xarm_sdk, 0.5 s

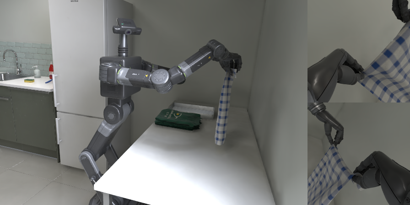R 661 1 1315, 28 41 -87, 50 71 50, 0, tips 15 36 125, 21 51 126, 3 51 126, -13 47 121, -27 49 109. L 655 209 1285, 48 -13 -87, -84 23 -49, 0, tips 14 -36 126, 21 -50 125, 3 -51 126, -12 -47 121, -28 -49 109. Base. Camera 629 -1311 1450, -29 92 -26, 95 31 4
right.set_servo_cartesian([660.5, 1.1, 1315.1, 150.0, -0.2, 145.1])
right.set_gripper_position(0)
right.move_thumb(15.4, 35.9, 124.8)
right.move_index(21.3, 50.7, 125.7)
right.move_middle(3.2, 50.8, 126.3)
right.move_ring(-12.6, 46.6, 121.2)
right.move_little(-27.2, 49.1, 109.1)
left.set_servo_cartesian([655.2, 209.3, 1285.2, -150.5, 0.1, -105.0])
left.set_gripper_position(0)
left.move_thumb(14.3, -36.3, 125.6)
left.move_index(21.4, -49.6, 125.4)
left.move_middle(3.2, -50.8, 126.2)
left.move_ring(-12.4, -47.3, 121.5)
left.move_little(-27.6, -49.0, 109.1)
base.move(0.0, 0.0, 0.0)

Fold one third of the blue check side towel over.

right.set_servo_cartesian([664.9, -11.3, 1313.2, 150.1, -0.2, 130.7])
right.move_thumb(17.1, 56.7, 117.1)
right.move_index(19.8, 38.6, 120.9)
right.move_middle(4.3, 43.6, 122.7)
right.move_ring(-12.6, 46.4, 121.1)
right.move_little(-27.1, 49.9, 109.1)
left.set_servo_cartesian([660.4, 196.0, 1283.5, -150.6, 0.0, -108.3])
left.move_thumb(17.2, -59.7, 116.8)
left.move_index(19.8, -38.4, 120.9)
left.move_middle(4.1, -44.6, 123.1)
left.move_ring(-12.3, -47.4, 121.1)
left.move_little(-27.7, -49.7, 109.1)
